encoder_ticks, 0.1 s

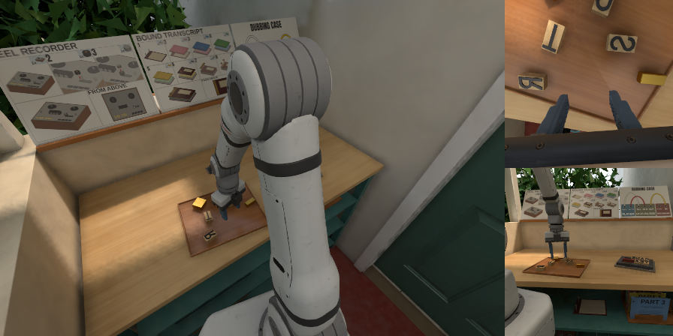R joints -7 18 130 -1 32 -24, 445 48 81, 1 0 -100, 52 -85 1, 54. Torso joints 518. Base. Camera 2 123 695, 69 -24 -68, -33 -94 0
1965,2250,3528,2042,2411,1778,54,518,0,0,2048

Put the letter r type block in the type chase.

1870,2254,3550,2047,2390,1948,54,518,0,0,2048
